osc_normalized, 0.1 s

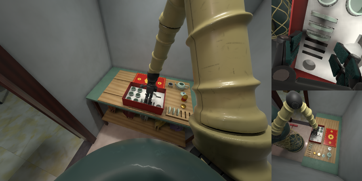R 568 -247 119, -15 9 -98, 83 -52 -18, 73. Base. Head -14 47. Camera 128 -20 733, 67 -17 -73, -25 -97 0

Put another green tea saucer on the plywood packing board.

[-0.011, 0.002, -0.065, 0.000, 0.000, 0.000, -0.30, 0.000, 0.000, 0.000, 0.000, 0.000]
